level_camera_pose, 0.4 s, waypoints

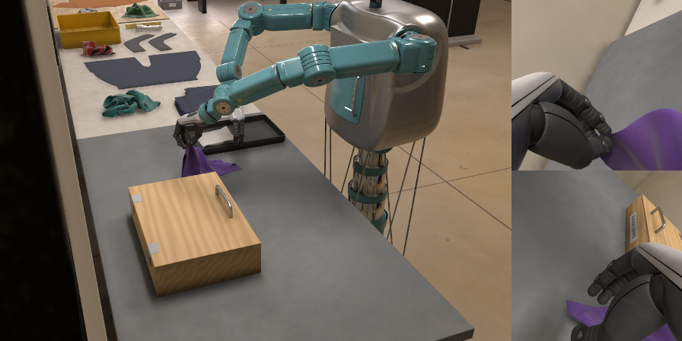R -60 795 1658, 0 100 -1, 13 -1 -99, 39, tips 15 20 124, 21 74 126, 4 74 126. L -212 759 1538, -16 98 7, 92 17 -36, 0, tips 15 -42 122, 21 -55 124, 4 -54 124. Base. Camera 1736, 0 48 87, 100 0 0
R485699664500600499513499401039t500500500i500500500m500500500 L447690635484598507592517464000t500500500i500500500m500500500 B500500500

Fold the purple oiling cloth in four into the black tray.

R484704658500600499536499407038 Lt502488495i499508497m500503499 B500499500
